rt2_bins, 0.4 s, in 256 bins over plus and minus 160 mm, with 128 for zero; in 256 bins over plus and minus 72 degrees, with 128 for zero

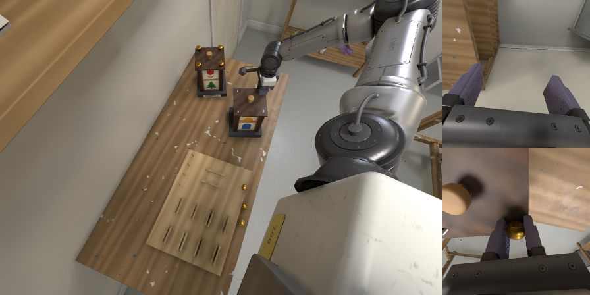R 270 -609 217, 0 0 -100, 54 -84 0, 25. L 279 518 287, 0 0 -100, 0 100 0, 94. Base. Head -62 68. Camera 186 -50 854, 17 -33 -93, -89 -46 0

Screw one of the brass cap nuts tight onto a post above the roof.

0 128 128 128 128 128 212 147 128 128 128 128 128 128 0 128 128 128 128 128
